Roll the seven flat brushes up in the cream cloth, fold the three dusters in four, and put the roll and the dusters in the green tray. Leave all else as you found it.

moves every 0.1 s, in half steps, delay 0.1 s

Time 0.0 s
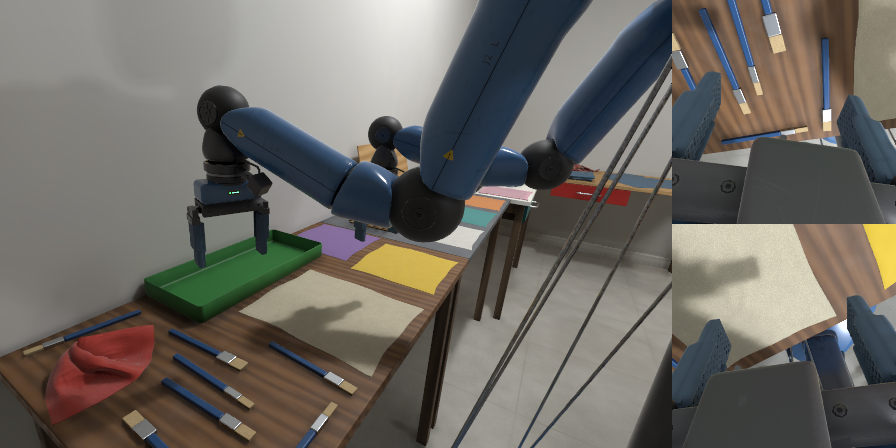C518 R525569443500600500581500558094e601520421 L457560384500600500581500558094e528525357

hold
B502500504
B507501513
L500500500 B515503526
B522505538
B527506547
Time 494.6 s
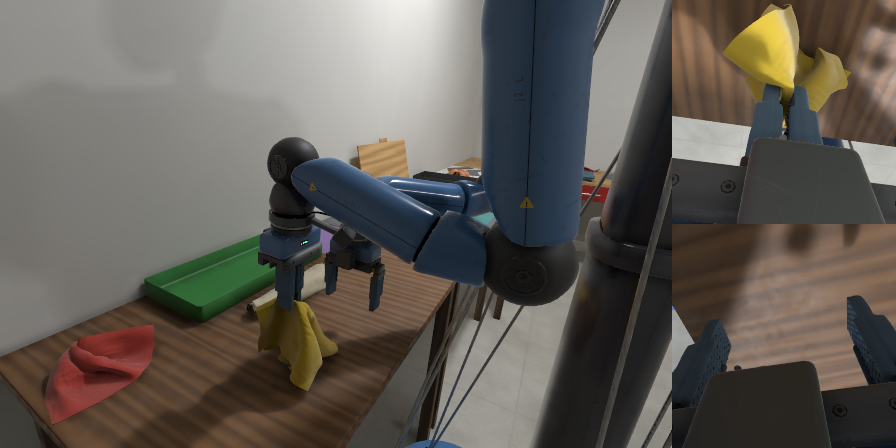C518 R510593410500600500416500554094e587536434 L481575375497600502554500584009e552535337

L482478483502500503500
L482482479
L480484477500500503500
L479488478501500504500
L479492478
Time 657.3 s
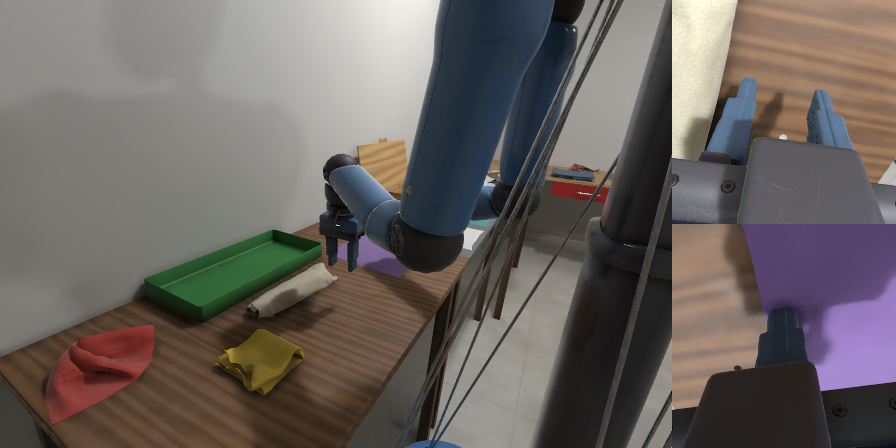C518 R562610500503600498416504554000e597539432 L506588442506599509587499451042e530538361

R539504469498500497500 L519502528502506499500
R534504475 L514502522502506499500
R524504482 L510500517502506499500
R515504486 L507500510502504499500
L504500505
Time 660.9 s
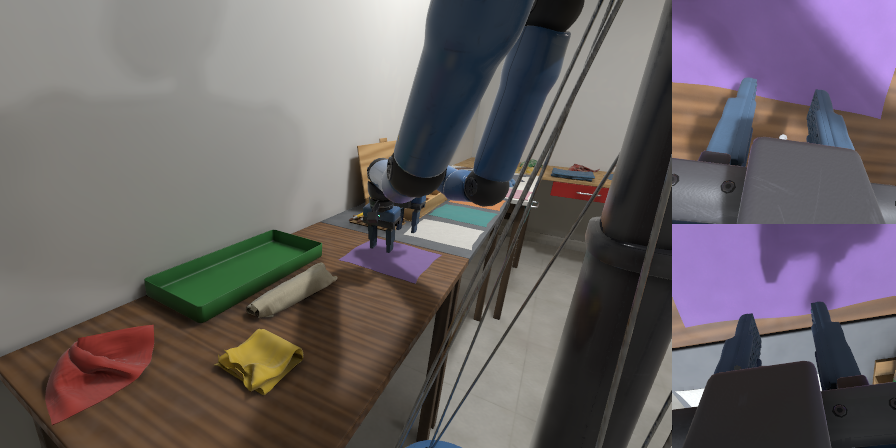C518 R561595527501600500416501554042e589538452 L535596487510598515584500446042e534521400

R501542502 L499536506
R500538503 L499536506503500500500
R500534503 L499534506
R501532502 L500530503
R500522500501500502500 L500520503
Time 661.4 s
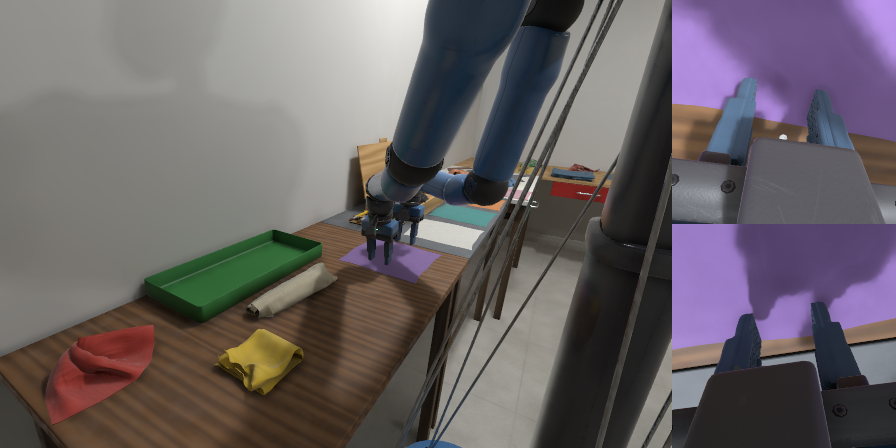C518 R561606528500600500416500554042e588538453 L535606489510598516584500446042e533517406

R500514500 L501512502502500499500
L501504502
L500502500
hold
hold
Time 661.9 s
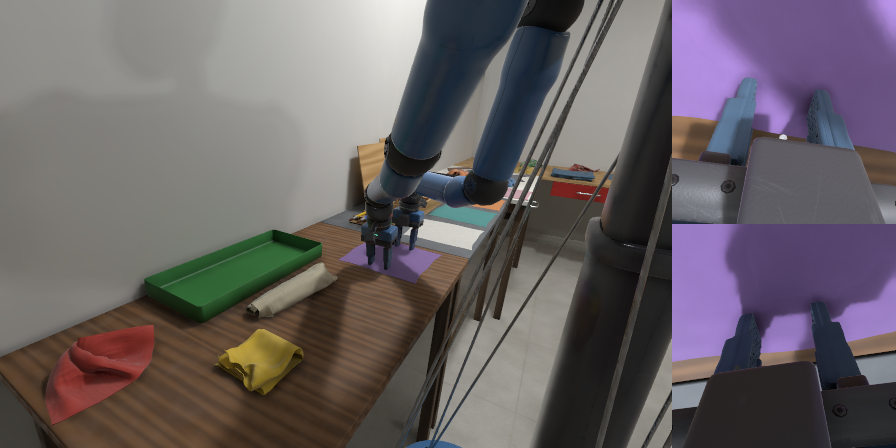C518 R562610528500600501416500554042e588538454 L535609489510598517584500446042e533513409

R500500500
R500504500 L500502500
R500510500 L500506500
R500510500
R500510500
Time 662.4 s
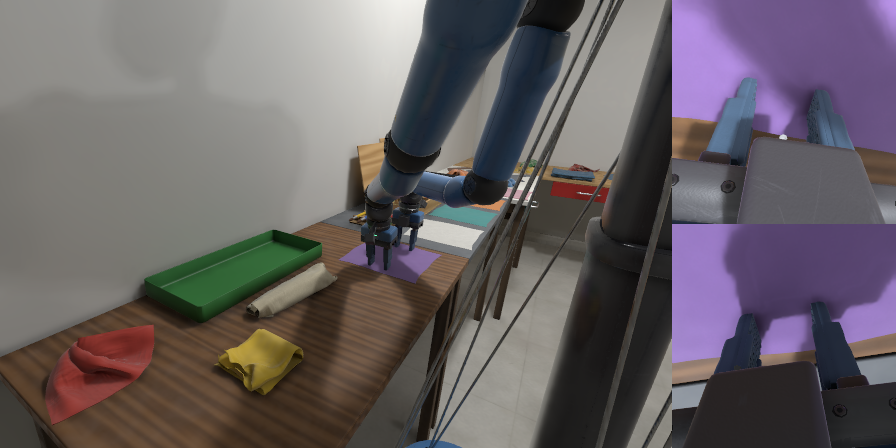C518 R562610528500600501416499554042e588537454 L535609489510598517584500446042e533512410

hold
R500508500498500501490 L501504502498500501490
hold
hold
L500504500
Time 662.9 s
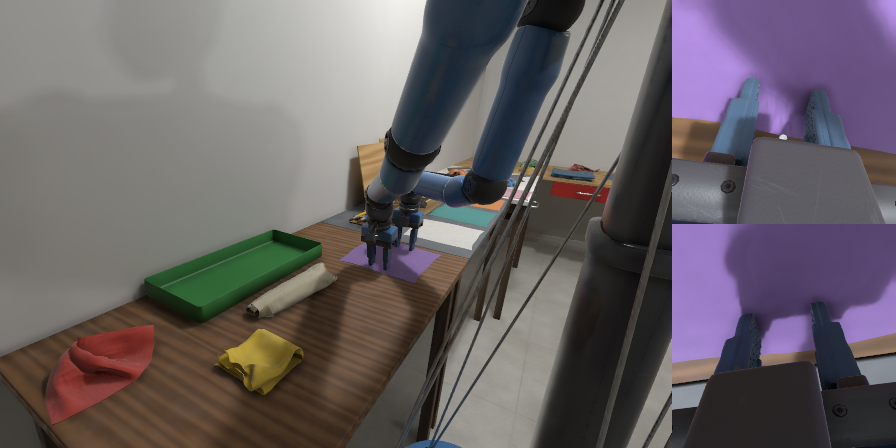C518 R562610528500600500416500554037e588537454 L535609489510598516584500446033e533511411

R500506500500500500497 L500504500500500500497
hold
R500506500500500500490 L500504500500500500490
hold
hold
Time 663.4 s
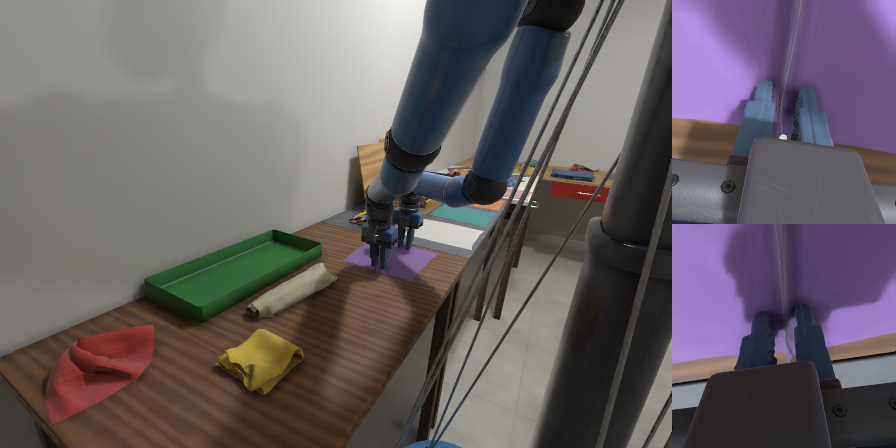C518 R562610528500600501416500554020e588537454 L535609489510598516584501446020e533512411

hold
R499508498498500501490 L499504498500500500490
hold
hold
R502506499
R502506499500500500495 L500504500499500498495
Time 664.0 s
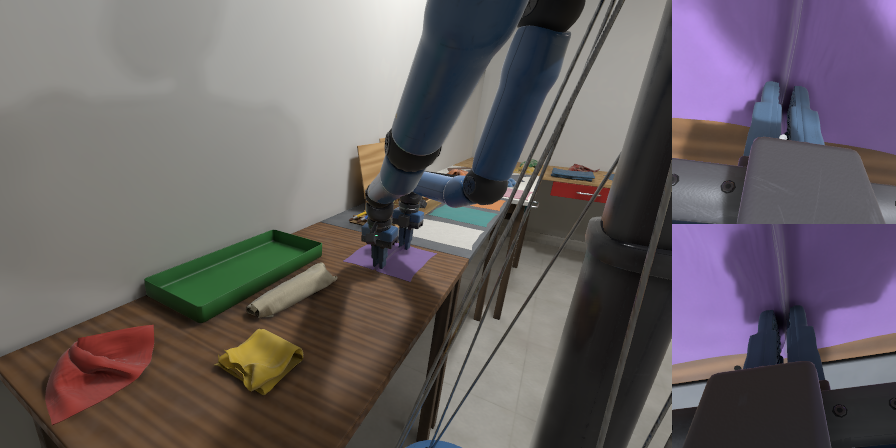C518 R562610528500600500416500554010e588537454 L535609489510598517584501446010e533512411

R499506498500500500495 L500504500499500498495
R500508497 L499504498500500500500
hold
hold
L500506500
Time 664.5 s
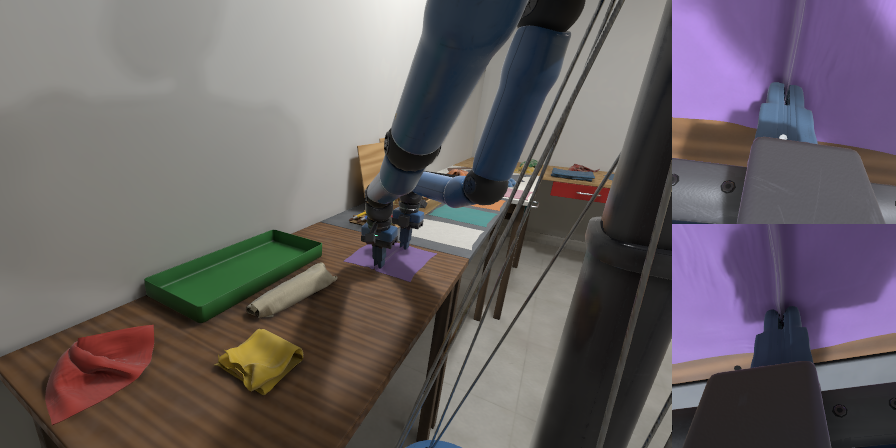C518 R561610528500600501416499554003e588538454 L535609489510598516584500446002e533512411

R502506499
hold
R500508497
L499504498
hold
hold
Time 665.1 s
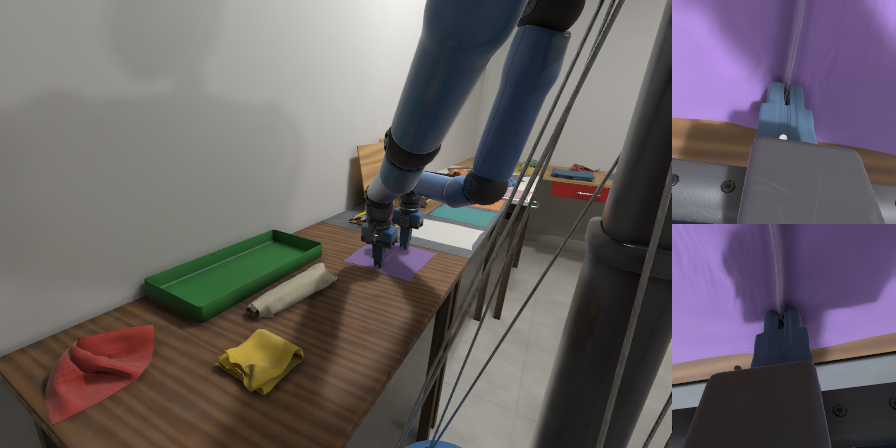C518 R561610528500600501416499554003e588538454 L535609489510598516584500446002e533511411

hold
hold
R502506499
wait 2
R500508497
L500506500
hold
R502506499 L499504498
hold
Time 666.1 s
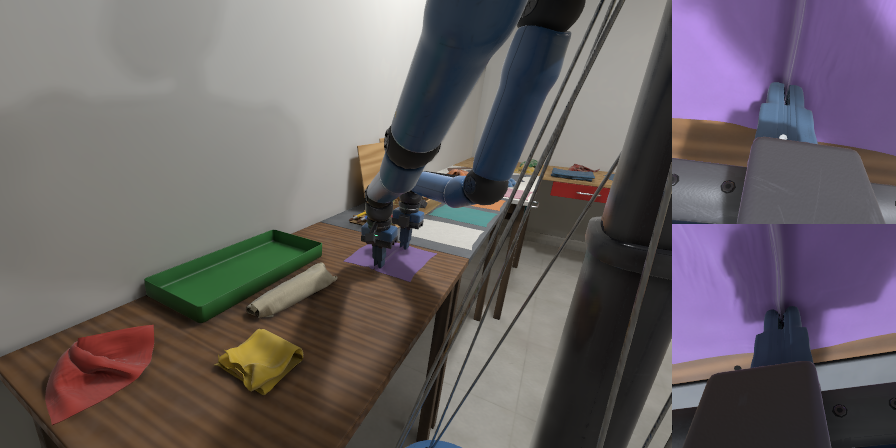C518 R562610528500600501416499554003e588538454 L535609489510598516584500446002e533511411

R500508497
hold
hold
L500506500
R502506499
hold
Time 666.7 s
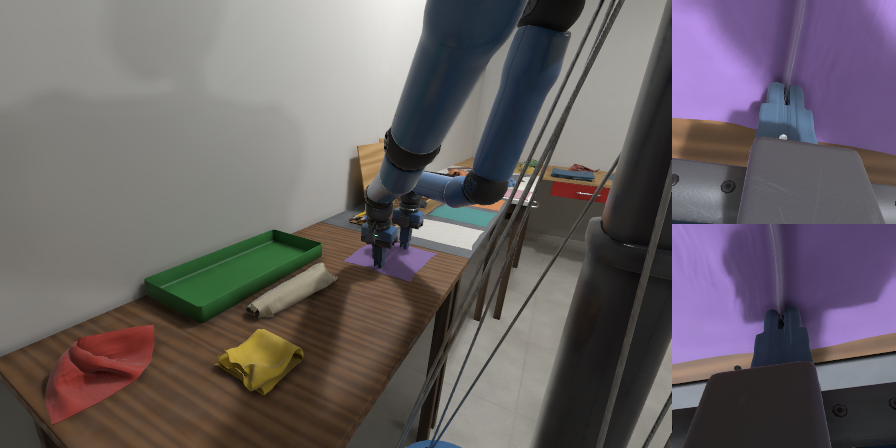C518 R562610528500600501416499554003e588537454 L535609490510598516584500446002e533511412

R500508497 L500504497
hold
hold
L500506500
hold
